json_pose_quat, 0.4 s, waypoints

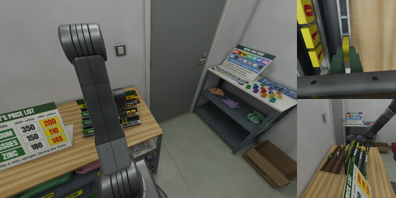R 453 -93 82, 0 0 -100, -99 13 0, 11. Base. Camera -92 -35 733, 68 -31 -66, -41 -91 0
{"arm": {"position": [0.453, -0.093, 0.082], "rotation": [0.000, -0.660, 0.751, -0.001], "gripper": 0.011}, "base": [0.000, 0.000, 0.000]}

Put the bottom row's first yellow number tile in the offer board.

{"arm": {"position": [0.453, -0.092, 0.074], "gripper": 0.000}}
